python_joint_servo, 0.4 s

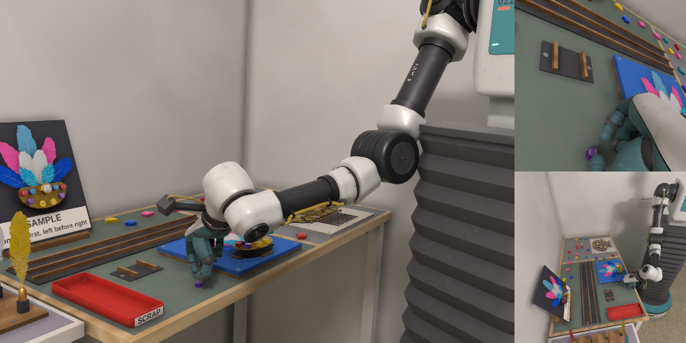R joints 25 -4 54 -41 -86 102, 487 -302 15, 0 0 -100, -8 -100 0, 9, tips 17 30 106, 18 64 108, 7 43 74, -10 40 66, -21 39 59. Torso joints 452. Base. Camera 843 558 391, -48 -86 -18, -88 48 4
arm.servo_j([0.440, -0.067, 0.951, -0.708, -1.496, 1.773])
arm.gripper.move(0.009)
arm.move_thumb(0.017, 0.030, 0.106)
arm.move_index(0.018, 0.064, 0.108)
arm.move_middle(0.007, 0.043, 0.074)
arm.move_ring(-0.010, 0.040, 0.066)
arm.move_little(-0.021, 0.039, 0.059)
torso.move(0.452)
base.move(0.000, 0.000, 0.000)

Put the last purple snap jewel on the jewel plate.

arm.servo_j([0.442, -0.068, 0.911, -0.711, -1.468, 1.798])
arm.move_middle(0.007, 0.043, 0.075)
